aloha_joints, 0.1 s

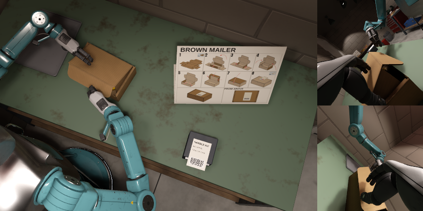R joints 19 42 -31 125 68 -43 -34, 411 -72 953, 32 42 -85, 25 83 50, 31, tips 14 24 124, 21 70 125, 4 70 125. L joints 51 17 -25 67 86 -87 -76, 532 88 935, 3 -36 -93, 11 93 -36, 86, tips 15 3 124, 21 -98 125, 4 -97 125. Torso joints 330. Base. Camera 178 -479 2173, 25 13 -96, 48 -87 0
[0.887, 0.288, -0.437, 1.168, 1.495, -1.517, -1.324, 0.90, 0.015, 0.003, 0.124, 0.021, -0.098, 0.125, 0.004, -0.097, 0.125, 0.339, 0.733, -0.548, 2.181, 1.188, -0.744, -0.597, 0.32, 0.014, 0.024, 0.124, 0.021, 0.070, 0.125, 0.004, 0.070, 0.125, 0.330, 0.000, 0.000, 0.000]

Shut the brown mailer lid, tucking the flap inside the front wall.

[0.834, 0.293, -0.403, 1.205, 1.514, -1.484, -1.253, 0.89, 0.015, 0.004, 0.124, 0.021, -0.098, 0.125, 0.004, -0.097, 0.125, 0.399, 0.612, -0.637, 2.090, 1.099, -0.769, -0.598, 0.33, 0.015, 0.024, 0.124, 0.021, 0.070, 0.125, 0.004, 0.071, 0.125, 0.330, 0.000, 0.000, 0.000]
